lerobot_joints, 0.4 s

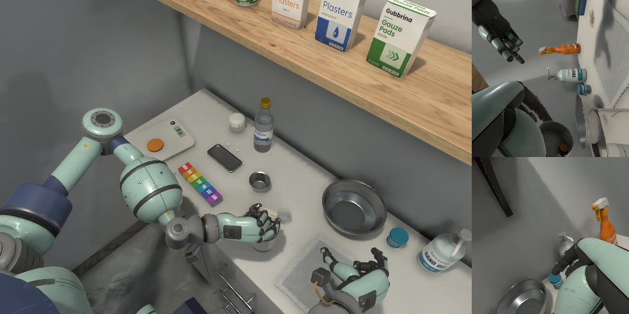R joints 38 31 -20 139 18 -101 102, 539 -174 1058, 58 57 -58, 70 -71 0, 57, tips 15 -3 124, 15 96 125, 6 43 74, -10 40 66. L joints 89 38 -108 136 -8 -69 40, 514 27 969, 88 10 -46, -25 93 -29, 27, tips 16 -20 124, 17 -79 125, 6 -45 63, -10 -43 56. Torso joints 347. Camera 226 -186 1647, 43 46 -78, 71 -70 -2
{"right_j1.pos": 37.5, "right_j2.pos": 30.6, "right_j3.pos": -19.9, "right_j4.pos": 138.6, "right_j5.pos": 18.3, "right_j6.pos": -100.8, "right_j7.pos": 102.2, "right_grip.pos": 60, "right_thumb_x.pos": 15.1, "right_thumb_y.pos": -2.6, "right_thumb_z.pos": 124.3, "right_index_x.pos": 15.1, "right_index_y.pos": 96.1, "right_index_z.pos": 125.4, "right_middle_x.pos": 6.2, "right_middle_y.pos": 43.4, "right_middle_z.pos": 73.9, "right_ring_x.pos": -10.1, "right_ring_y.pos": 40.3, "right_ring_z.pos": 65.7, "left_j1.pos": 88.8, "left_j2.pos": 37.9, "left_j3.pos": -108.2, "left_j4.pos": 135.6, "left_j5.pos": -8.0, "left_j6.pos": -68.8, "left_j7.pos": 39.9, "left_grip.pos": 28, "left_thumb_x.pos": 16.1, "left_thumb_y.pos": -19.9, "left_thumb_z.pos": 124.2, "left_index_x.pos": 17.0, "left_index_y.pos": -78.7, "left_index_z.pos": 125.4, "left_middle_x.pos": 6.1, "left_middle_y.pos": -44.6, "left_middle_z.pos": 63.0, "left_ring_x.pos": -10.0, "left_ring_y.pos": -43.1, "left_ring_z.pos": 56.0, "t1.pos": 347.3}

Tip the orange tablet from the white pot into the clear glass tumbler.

{"right_j1.pos": 37.8, "right_j2.pos": 30.6, "right_j3.pos": -19.9, "right_j4.pos": 138.6, "right_j5.pos": 18.4, "right_j6.pos": -101.0, "right_j7.pos": 102.2, "right_grip.pos": 60, "right_thumb_x.pos": 15.2, "right_thumb_y.pos": -2.0, "right_thumb_z.pos": 124.3, "right_index_x.pos": 15.0, "right_index_y.pos": 96.6, "right_index_z.pos": 125.2, "right_middle_x.pos": 6.2, "right_middle_y.pos": 43.9, "right_middle_z.pos": 73.2, "right_ring_x.pos": -10.2, "right_ring_y.pos": 40.9, "right_ring_z.pos": 65.3, "left_j1.pos": 92.1, "left_j2.pos": 34.9, "left_j3.pos": -118.1, "left_j4.pos": 136.1, "left_j5.pos": -17.2, "left_j6.pos": -70.7, "left_j7.pos": 24.5, "left_grip.pos": 12, "left_thumb_x.pos": 20.4, "left_thumb_y.pos": -59.1, "left_thumb_z.pos": 110.0, "left_index_x.pos": 20.6, "left_index_y.pos": -38.0, "left_index_z.pos": 110.4, "left_middle_x.pos": 6.1, "left_middle_y.pos": -44.2, "left_middle_z.pos": 63.0, "left_ring_x.pos": -9.9, "left_ring_y.pos": -42.6, "left_ring_z.pos": 56.0, "t1.pos": 346.1}
